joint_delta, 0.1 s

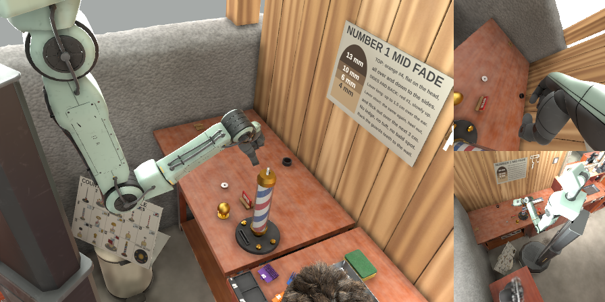R joints 34 2 114 26 -79 -73, 543 -213 1047, 25 -37 -89, 83 55 1, 16, tips 22 31 129, 23 80 130, 7 52 89, -14 48 79. Torso joints 832. Base. Camera -323 -575 1836, 68 37 -64, 51 -86 5

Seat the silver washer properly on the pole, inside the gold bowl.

R568505563568443375499t500501500i500500500m500500500r500500500 B500500500
